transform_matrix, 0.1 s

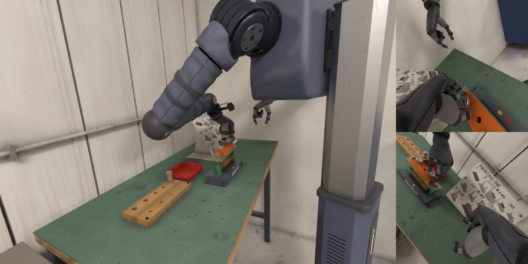R 360 -300 1014, 0 0 -100, 77 64 0, 23, tips 15 20 124, 15 73 126, 7 44 74, -10 41 66, -21 39 59. L 370 -41 966, -1 -1 -100, -13 99 0, 22, tips 15 -21 125, 15 -72 125, 6 -44 74, -10 -40 66, -21 -39 60. Base. Camera -240 598 1206, 78 -59 -21, -62 -78 -8
right matrix: -0.639 0.769 0.002 0.360 0.769 0.639 0.001 -0.300 0.000 0.002 -1.000 1.014; gripper: 0.023; thumb: 0.015 0.020 0.124; index: 0.015 0.073 0.126; middle: 0.007 0.044 0.074; ring: -0.010 0.041 0.066; little: -0.021 0.039 0.059
left matrix: -0.991 -0.134 -0.013 0.370 -0.134 0.991 -0.005 -0.041 0.013 -0.003 -1.000 0.966; gripper: 0.022; thumb: 0.015 -0.021 0.125; index: 0.015 -0.072 0.125; middle: 0.006 -0.044 0.074; ring: -0.010 -0.040 0.066; little: -0.021 -0.039 0.060
base: 0.000 0.000 0.000

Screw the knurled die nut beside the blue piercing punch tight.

right matrix: -0.639 0.769 0.002 0.360 0.769 0.639 0.001 -0.301 0.000 0.002 -1.000 1.013; index: 0.015 0.074 0.125; middle: 0.006 0.044 0.074; ring: -0.010 0.040 0.065; little: -0.021 0.040 0.060
left matrix: -0.950 -0.312 0.000 0.370 -0.312 0.950 -0.002 -0.042 0.001 -0.002 -1.000 0.966; gripper: 0.021; middle: 0.007 -0.043 0.074; little: -0.021 -0.039 0.059
